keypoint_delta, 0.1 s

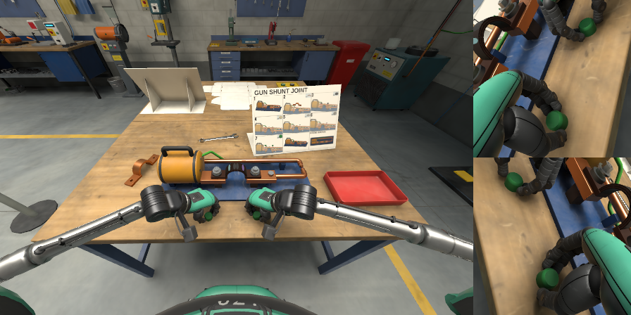R 69 519 247, 1 100 0, -71 1 71, 25, tips 15 25 124, 24 65 125, 7 65 125, -10 43 56, -22 42 51. L -96 516 242, 1 100 -1, -70 0 -71, 25, tips 14 -27 124, 24 -66 125, 6 -67 126, -10 -43 56, -22 -42 51. Base. Head 0 42. Camera 521, 0 70 71, 100 0 0

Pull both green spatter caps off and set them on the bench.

R500479500513501487487501514t500490500i499513500m500514500r500499502l500499501 L500479500488501489511501512t501510500i500489500m500490500r500500503l500501501 B500500500
